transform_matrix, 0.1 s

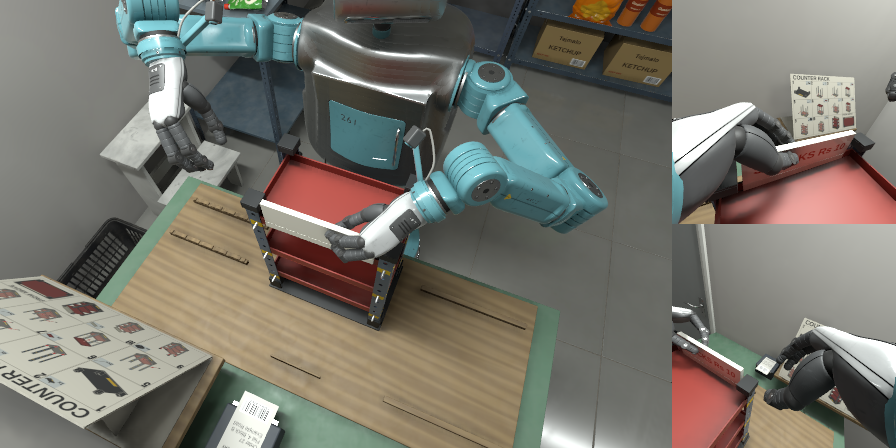R 526 -125 1304, 4 48 -88, 99 11 10, 43, tips 15 18 124, 24 76 126, 6 76 125. L 546 95 1223, -1 -76 -65, -100 4 -3, 4, tips 16 -36 124, 24 -56 125, 5 -55 125. Base. Camera 834 218 1785, -46 -20 -86, -39 92 -1
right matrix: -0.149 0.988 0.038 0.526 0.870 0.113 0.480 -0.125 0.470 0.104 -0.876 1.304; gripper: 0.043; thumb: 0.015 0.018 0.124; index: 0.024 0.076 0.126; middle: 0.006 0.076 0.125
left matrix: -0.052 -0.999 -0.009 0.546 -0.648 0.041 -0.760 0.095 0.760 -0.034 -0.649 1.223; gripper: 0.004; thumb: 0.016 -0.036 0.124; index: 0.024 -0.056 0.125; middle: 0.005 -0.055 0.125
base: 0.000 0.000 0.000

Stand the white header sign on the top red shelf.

right matrix: -0.148 0.988 0.044 0.527 0.869 0.108 0.483 -0.128 0.473 0.110 -0.874 1.305; gripper: 0.044; thumb: 0.016 0.017 0.124; index: 0.024 0.077 0.126; middle: 0.006 0.077 0.125
left matrix: -0.053 -0.999 -0.010 0.546 -0.650 0.042 -0.759 0.095 0.758 -0.034 -0.651 1.223; gripper: 0.000; thumb: 0.019 -0.056 0.117; index: 0.022 -0.046 0.121; middle: 0.005 -0.046 0.121
